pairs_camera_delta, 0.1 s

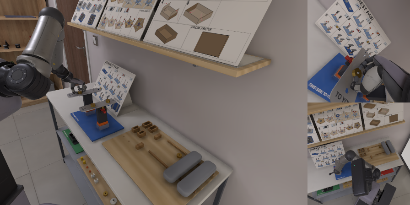R -448 -57 1080, -5 87 48, 82 -23 52, 10, tips 12 23 91, 15 55 92, 6 37 55, -8 34 50. Base. Camera 655, 5 -88 -47

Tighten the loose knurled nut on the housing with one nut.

position x=-1 y=+3 z=-1 rotation rx=-1.8 ry=+20.1 rz=+11.0 grip=-10 thumb thumb_x=+6 thumb_y=+25 thumb_z=-15 index index_x=+5 index_y=-24 index_z=-17 middle middle_x=+0 middle_y=+0 middle_z=-1 ring ring_x=+0 ring_y=+0 ring_z=-1
